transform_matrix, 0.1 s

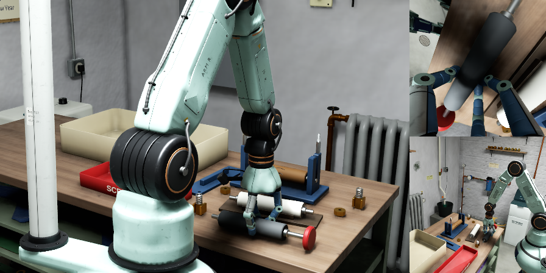R 359 -81 25, 0 -2 -100, 99 -13 0, 23, tips 0 -43 146, 3 5 145, -7 5 143. Base. Camera -835 -469 638, 87 39 -30, 41 -91 0
matrix: 0.126 0.992 -0.001 0.359 0.992 -0.126 -0.023 -0.081 -0.023 0.002 -1.000 0.025; gripper: 0.023; thumb: 0.000 -0.043 0.146; index: 0.003 0.005 0.145; middle: -0.007 0.005 0.143
base: 0.000 0.000 0.000

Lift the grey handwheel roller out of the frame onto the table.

matrix: 0.126 0.992 -0.003 0.358 0.992 -0.126 -0.023 -0.080 -0.023 0.000 -1.000 0.025; gripper: 0.034; thumb: 0.000 -0.001 0.127; index: -0.034 -0.020 0.097; middle: 0.030 -0.017 0.102
